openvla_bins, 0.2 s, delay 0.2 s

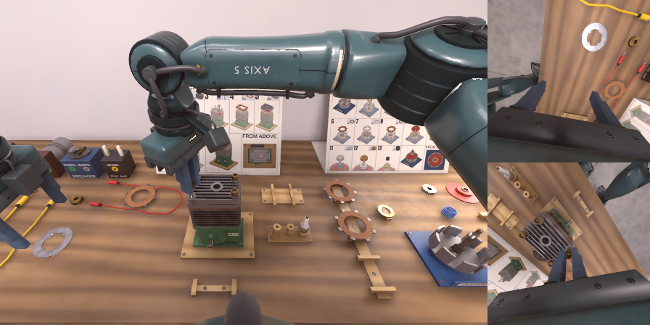R -98 38 398, 0 76 65, -45 58 -68, 12. L -362 98 383, 0 77 64, 1 -64 77, 84. Base. Head 0 40. Camera 506, 0 -77 -64

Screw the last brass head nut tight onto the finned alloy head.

126 129 128 129 125 126 17 128 128 128 128 128 128 194 128 128 128 128 128
